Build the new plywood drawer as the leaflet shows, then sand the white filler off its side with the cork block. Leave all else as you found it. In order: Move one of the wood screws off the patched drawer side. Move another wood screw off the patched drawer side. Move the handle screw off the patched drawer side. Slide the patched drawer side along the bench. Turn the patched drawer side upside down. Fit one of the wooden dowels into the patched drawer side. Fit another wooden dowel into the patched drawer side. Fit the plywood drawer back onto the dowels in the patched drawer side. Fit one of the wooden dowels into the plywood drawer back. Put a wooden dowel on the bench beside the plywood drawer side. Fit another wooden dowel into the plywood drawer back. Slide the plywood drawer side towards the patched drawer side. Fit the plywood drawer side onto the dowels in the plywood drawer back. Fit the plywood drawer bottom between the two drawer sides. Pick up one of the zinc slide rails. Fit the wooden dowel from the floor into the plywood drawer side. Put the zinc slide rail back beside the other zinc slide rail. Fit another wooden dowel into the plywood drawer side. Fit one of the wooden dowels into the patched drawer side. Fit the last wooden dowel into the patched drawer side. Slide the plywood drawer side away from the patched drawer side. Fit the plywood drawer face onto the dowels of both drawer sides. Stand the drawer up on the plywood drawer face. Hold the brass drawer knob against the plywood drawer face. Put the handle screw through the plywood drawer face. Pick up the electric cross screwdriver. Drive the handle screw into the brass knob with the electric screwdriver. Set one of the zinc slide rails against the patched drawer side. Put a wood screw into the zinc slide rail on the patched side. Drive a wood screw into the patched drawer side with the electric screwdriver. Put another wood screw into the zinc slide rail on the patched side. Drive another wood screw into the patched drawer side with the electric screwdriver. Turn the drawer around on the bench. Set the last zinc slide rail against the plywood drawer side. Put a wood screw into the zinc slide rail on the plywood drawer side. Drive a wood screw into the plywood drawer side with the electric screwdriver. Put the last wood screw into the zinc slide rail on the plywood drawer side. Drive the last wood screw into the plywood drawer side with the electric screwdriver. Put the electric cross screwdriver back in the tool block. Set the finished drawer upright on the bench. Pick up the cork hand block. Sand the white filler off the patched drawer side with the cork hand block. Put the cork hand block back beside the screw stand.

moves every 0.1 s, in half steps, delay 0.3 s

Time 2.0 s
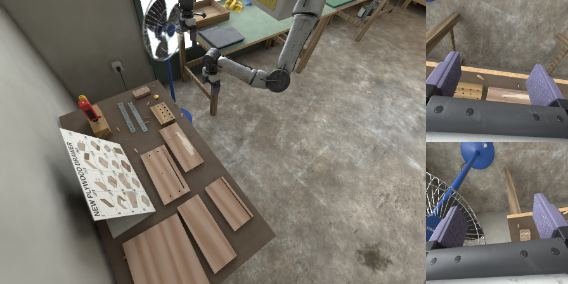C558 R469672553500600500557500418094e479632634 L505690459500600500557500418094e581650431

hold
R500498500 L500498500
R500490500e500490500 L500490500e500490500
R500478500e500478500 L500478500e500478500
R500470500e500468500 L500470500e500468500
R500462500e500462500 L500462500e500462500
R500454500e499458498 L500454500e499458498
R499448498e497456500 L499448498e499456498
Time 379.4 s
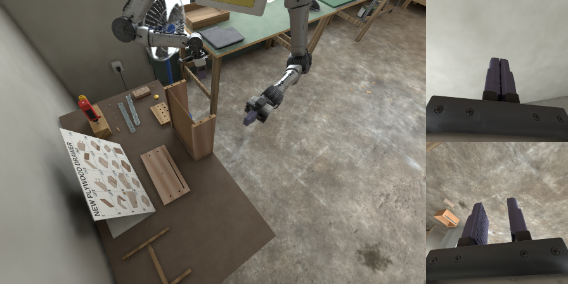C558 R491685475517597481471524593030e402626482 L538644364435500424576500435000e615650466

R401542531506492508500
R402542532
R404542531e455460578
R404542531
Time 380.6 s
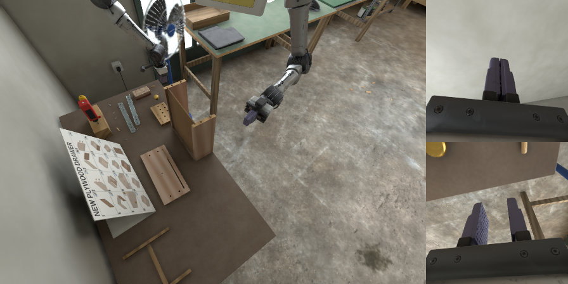C558 R428712496500600500446500584030e380601507 L537643364435500424576500435000e615649466

hold
hold
hold
hold
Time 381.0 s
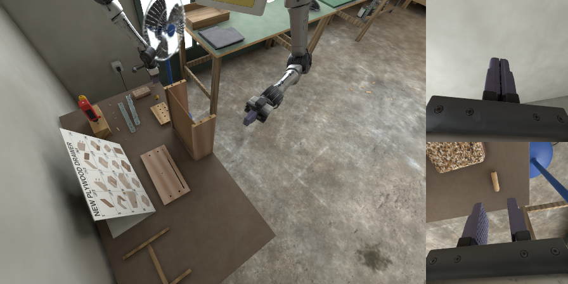C558 R416718500500600500446500584030e379599511 L537643364435500424576500435000e615649466

hold
R502520499499502498500
R500538497
R502544499
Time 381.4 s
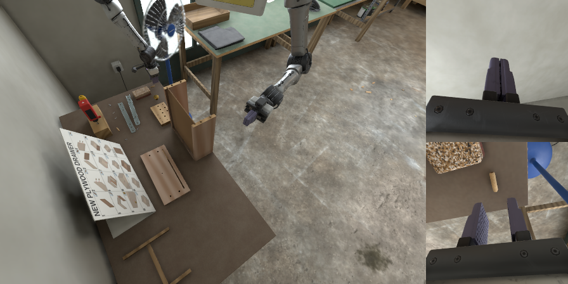C558 R416717501500600500446500584030e379599511 L537644364435500424576500435000e615649466

R502538499
R500530500
R498524501
R499514498
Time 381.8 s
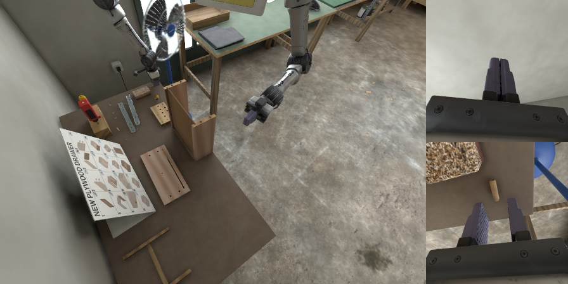C558 R416725500501600500447501585030e382604509 L537643364435500424576500435000e615649466

hold
R500504500
hold
hold
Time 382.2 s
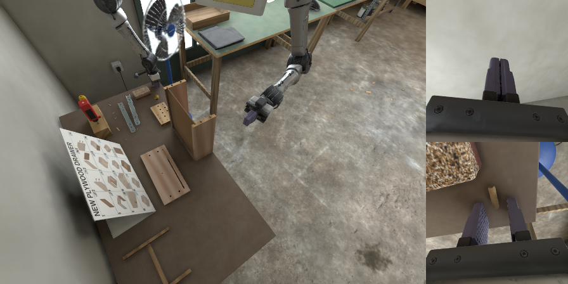C558 R416728500500600500447500585030e383607508 L537643364435500424576500435000e615649466

hold
hold
R500500500500500500470
hold
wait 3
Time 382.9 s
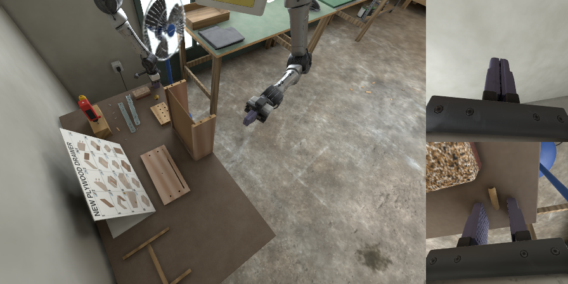C558 R416729500501600500447500585030e383607508 L537644364435500424576500435000e615649466

hold
hold
hold
hold
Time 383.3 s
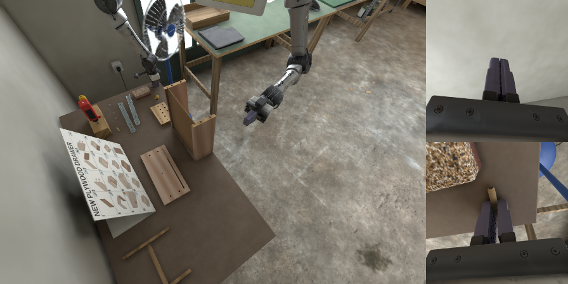C558 R416729500501600500447500585007e383607508 L537644364435500424576500435000e615649466

hold
R500488500
R502472499
R506454488494508499500
R513442473489516498500
R526432454480528497500
R535428437471540494500
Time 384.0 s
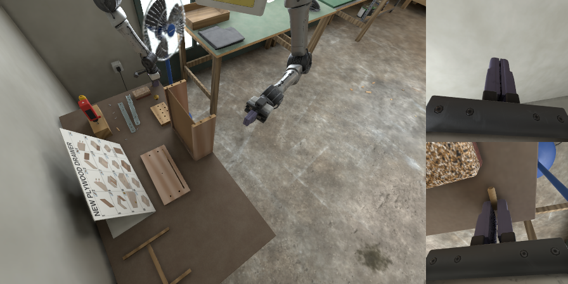C558 R416726500501600500447500585006e382605509 L537643364435500424576500435000e615649466

R538426427466546490500
R539426424463546487500
R540426423461546481500
R543424424459546475500
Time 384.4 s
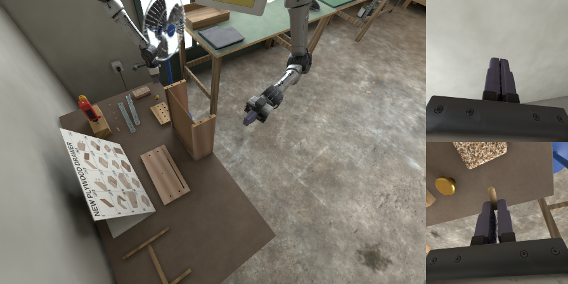C558 R421712491501599486465514593006e379598516 L537644364435500424576500435000e615649466

R543422424460546470500
R543422424460544465500
R543422424460540460500
R542422425460538455500e501504502
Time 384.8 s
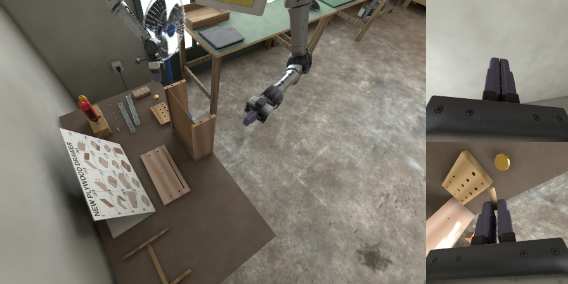C558 R429695475504591459501541591006e378594522 L537644364435500424576500435000e615649466

R543422426461534450500
R543420426463530446500
R542422429465526442500
R542424432465522439500
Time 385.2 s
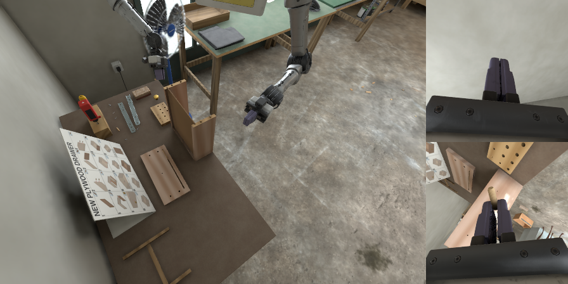C558 R438679459511573432541558570006e379594524 L537644364435500424576500435000e615649466

R540424433467516438500
R540424436468510436500
R538424437471504434500e514534485
R538430440473500436500e516538478
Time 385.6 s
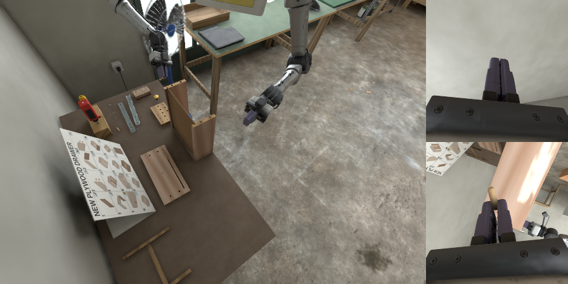C558 R447662444521545413576548543006e380598524 L537644364435500424576500435000e615649466

R531446445478498447500
R526466451484498462500
R519490459493498480500
R514506465
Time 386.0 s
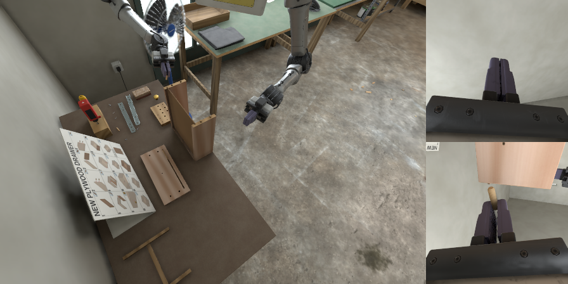C558 R456646430531513406593515533006e383606521 L537643364435500424576500435000e615649466

R505508479
hold
hold
R501500502
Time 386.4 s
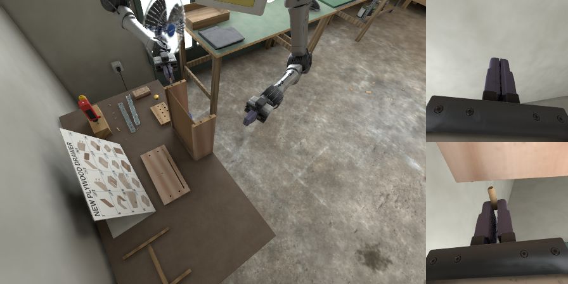C558 R460642421534500406594501534006e387614515 L537644364435500424576500435000e615649466

hold
hold
R503504500
R506506501497500500500
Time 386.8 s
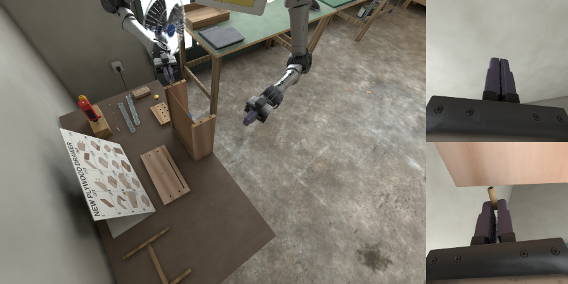C558 R460643420534501406594501534006e388614515 L537644364435500424576500435000e615649466

R504508502
R501508502
R500508500
R499508498
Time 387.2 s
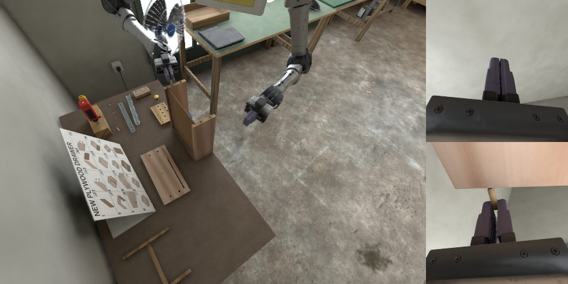C558 R461643420534500406594501534006e388615515 L537644364435500424576500435000e615649466

R500508500
R500510500
hold
hold
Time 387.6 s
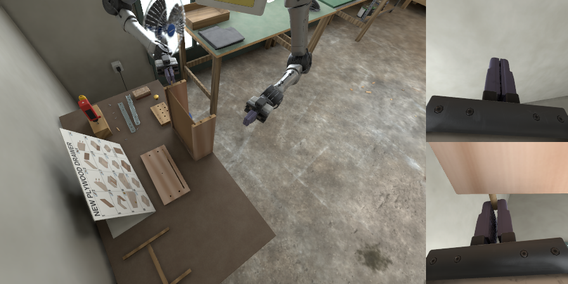C558 R461645420534499406594501534006e389616515 L537644364435500424576500435000e615649466

hold
R500504500503500500510
R500504500503500500509
hold
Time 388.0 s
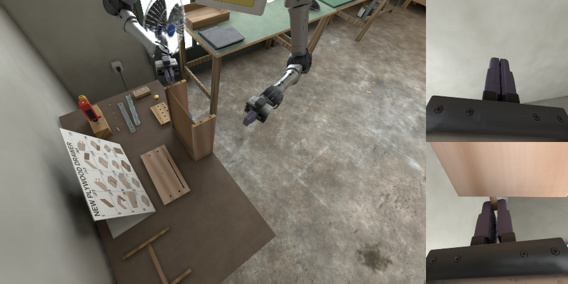C558 R461646420534499406594501534006e389616515 L537644364435500424576500435000e615649466

hold
hold
hold
R500496500
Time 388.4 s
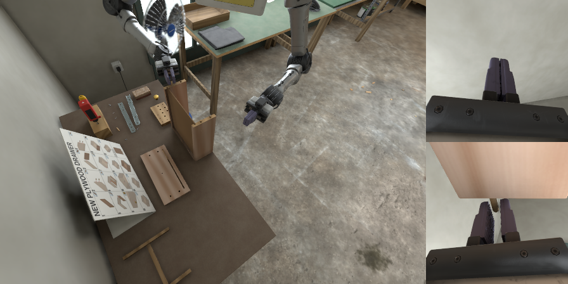C558 R461646420534500406594501534015e389616515 L537644364435500424576500435000e615649466

R500484500
R500474497499500498485
R502480493
R506492488
R507498485
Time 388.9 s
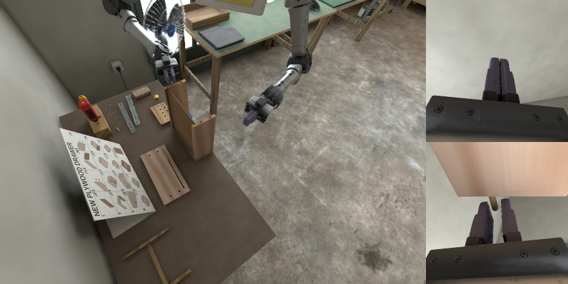C558 R461646420534500406594501534015e389616515 L537644364435500424576500435000e615649466

R505500486
R504500492
hold
hold
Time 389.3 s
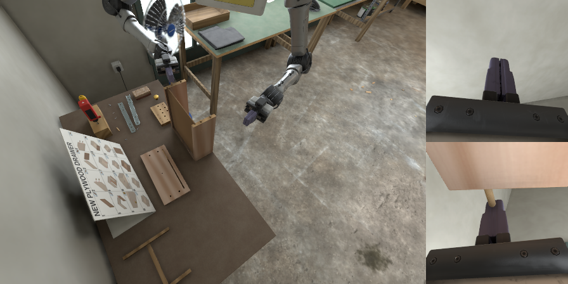C558 R462642418534499406594500534000e389616514 L537644364435500424576500435000e615649466

hold
R498508501
R498518501
R501520502
R500526503
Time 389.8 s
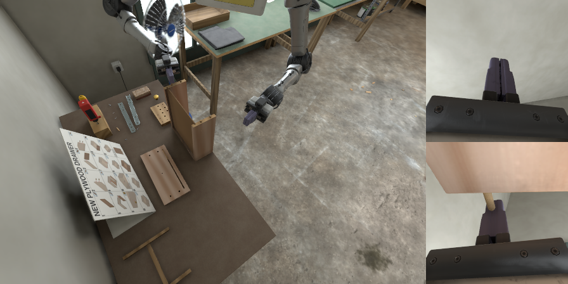C558 R463642417534499406594500534000e390617513 L537644364435500424576500435000e615649466

R500530503
R500530503
R500528503
hold
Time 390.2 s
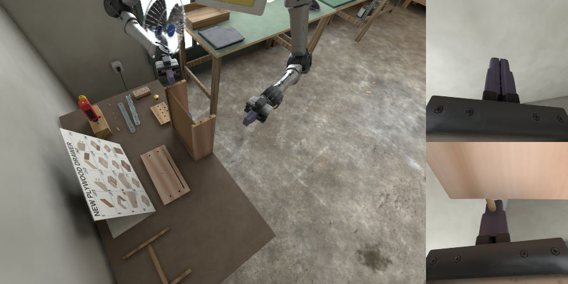C558 R463644417534498406594500534000e390618513 L537643364435500424576500435000e615649466

hold
hold
R499532506
R500538507
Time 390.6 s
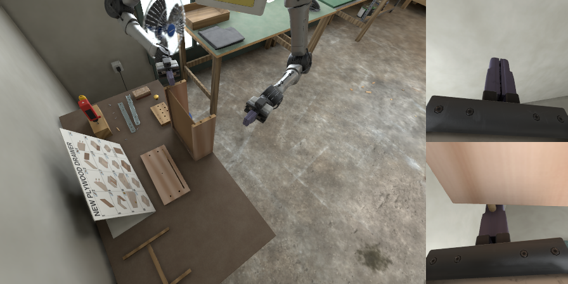C558 R463645417534497406594500534000e391619513 L537644364435500424576500435000e615649466

R500536507
hold
hold
R502534509
R502536509
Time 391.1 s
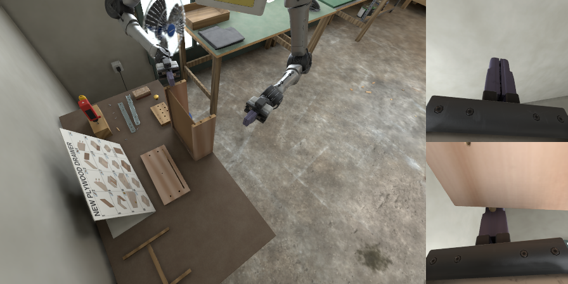C558 R462646417534497406594501534000e391619514 L537643364435500424576500435000e615649466

R502536509
hold
hold
hold
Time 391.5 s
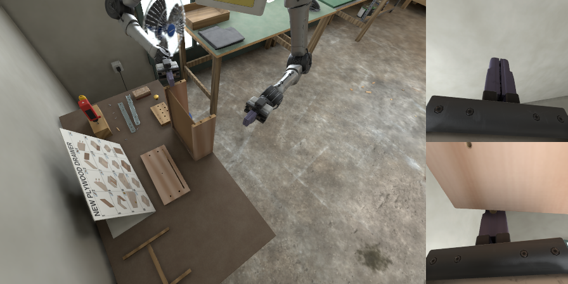C558 R462646416533496406594501533000e392620513 L537643364435500424576500435000e615649466

R501538512
R499540513e500504497
hold
R501540512508500501500
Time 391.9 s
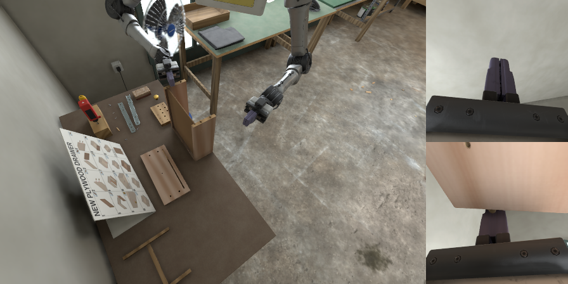C558 R463646417533496406594501533000e392620514 L537643364435500424576500435000e615649466

hold
hold
R504528509
R505516506
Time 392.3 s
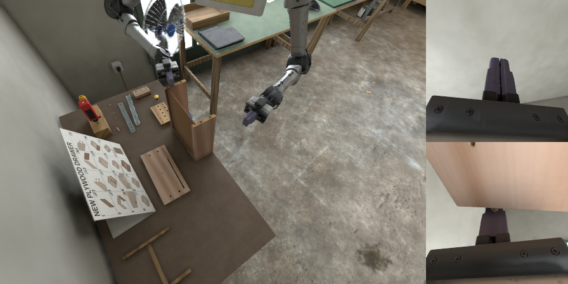C558 R462646417533496406594501533000e391619513 L537643364435500424576500435000e615650466

R505504504
R504492502
R503490500
hold
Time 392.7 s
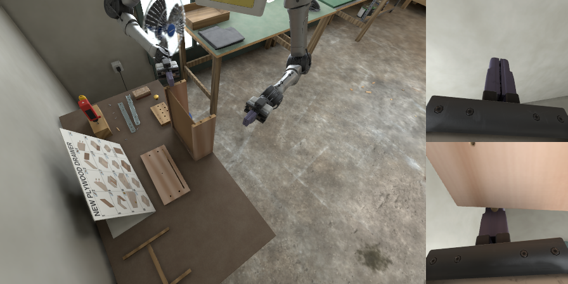C558 R462646417533498406594501533000e391619513 L537644364435500424576500435000e615650466

hold
hold
hold
hold
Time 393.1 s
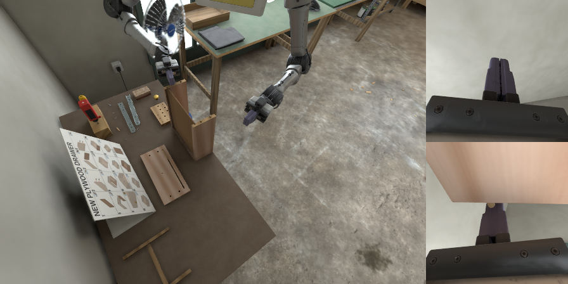C558 R462645417533500406594500533000e390618513 L537643364435500424576500435000e615650466

R495498514
R487496527502502499540
R469502532506506498540
R450512529512512496540
R424530518521520492540
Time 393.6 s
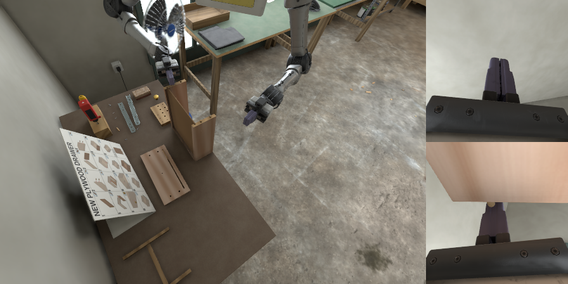C558 R462644418533499406594500533000e390618514 L538643364435500424576500435000e615650466

R406544504527528490540e479460515
R396552497532530489540
R395554495533532491532
R396556500533532491500
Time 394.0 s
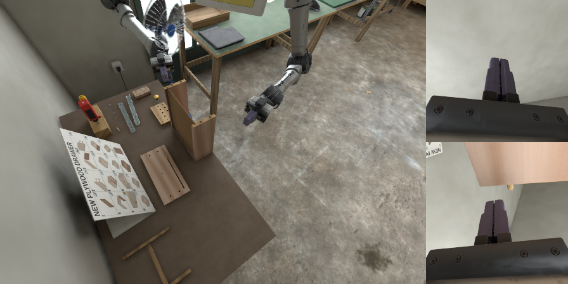C558 R454646424527505404596496527000e386610520 L537643364435500424576500435000e615650466

R398556500532532489500
R397554499532532489500
R398552500533532491500
R398554500535532490500e488478484
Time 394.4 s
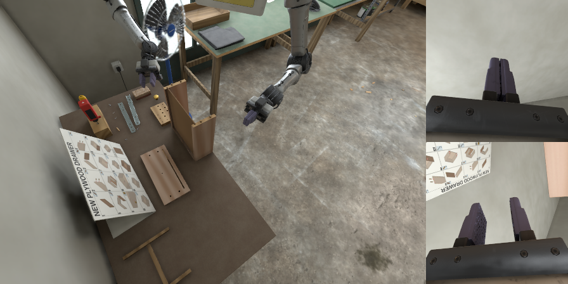C558 R429659423504529405599484500041e382603521 L537643364435500424576500435000e615649466

R401558501533530488500e491484477
R409560495532530489500
R420564492533532491500
R432572485535532490500
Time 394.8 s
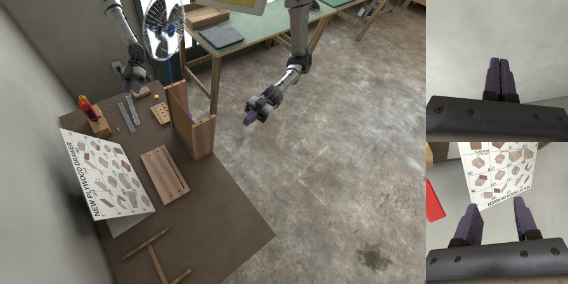C558 R407670423486552416594480472046e380599520 L537643364435500424576500435000e615649466

R442578478533532488500
R451586471533532488500
R461590467535532490500e531544410
R467592462535532490500e541546398
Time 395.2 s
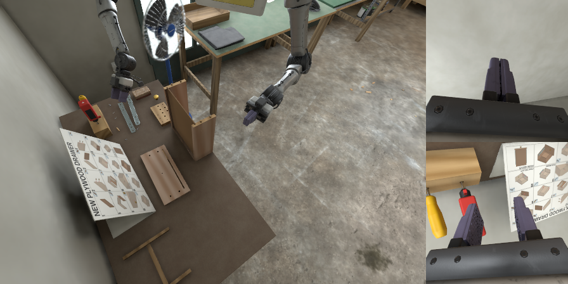C558 R389684421474571435583482447046e380601512 L537643364435500424576500435000e615649466

R470590460532530489500
R479574468526524491500
R486554478518518494500
R493528490510510497500
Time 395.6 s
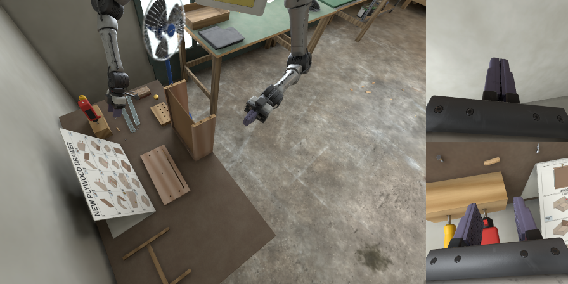C558 R380703414468587462567492426046e387610494 L537643364435500424576500435000e615649466

R496510498
hold
hold
R499520498
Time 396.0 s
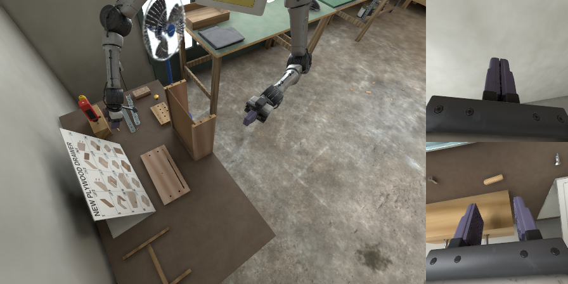C558 R377715409469593479556500417046e397618479 L537643364435500424576500435000e615649466

R496538498
R498544497
R496538498
R496532498
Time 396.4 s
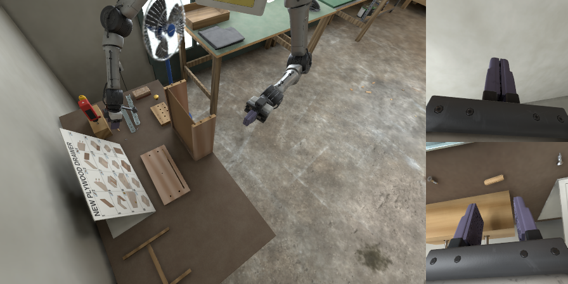C558 R376717409469593479556500417046e398619478 L537643364435500424576500435000e615649466

R496524498
R499514498
hold
hold
